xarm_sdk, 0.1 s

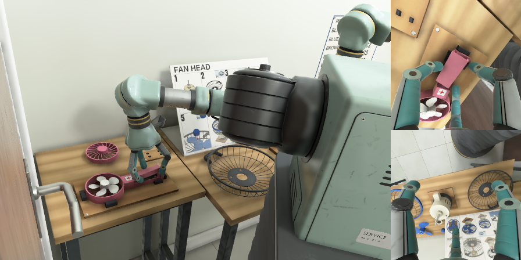R 453 9 251, 0 0 -100, 0 100 0, 142, tips 0 -82 147, 71 41 147, -71 41 147. L 302 463 44, 0 -19 -98, 21 -96 18, 58, tips 0 37 147, 32 -18 147, -32 -19 147. Base. Camera -375 237 608, 85 13 -50, 21 -97 10
right.set_servo_cartesian([453.1, 9.3, 250.9, -180.0, -0.2, 179.8])
right.set_gripper_position(850)
right.move_thumb(0.0, -81.8, 146.7)
right.move_index(70.7, 40.8, 146.7)
right.move_middle(-70.7, 40.8, 146.7)
left.set_servo_cartesian([301.8, 462.8, 44.0, 169.6, 2.3, 11.6])
left.set_gripper_position(349)
left.move_thumb(0.0, 37.3, 146.8)
left.move_index(32.2, -18.2, 147.1)
left.move_middle(-32.3, -18.8, 146.6)
base.move(0.0, 0.0, 0.0)

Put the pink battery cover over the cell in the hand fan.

right.set_servo_cartesian([453.0, 9.4, 250.9, -180.0, -0.1, 179.8])
left.set_servo_cartesian([302.5, 463.6, 43.4, 169.2, 3.0, 11.6])
left.set_gripper_position(353)
left.move_thumb(0.0, 36.8, 146.8)
left.move_index(32.5, -18.2, 147.1)
left.move_middle(-32.7, -18.5, 147.3)
base.move(-0.1, 0.0, 0.0)
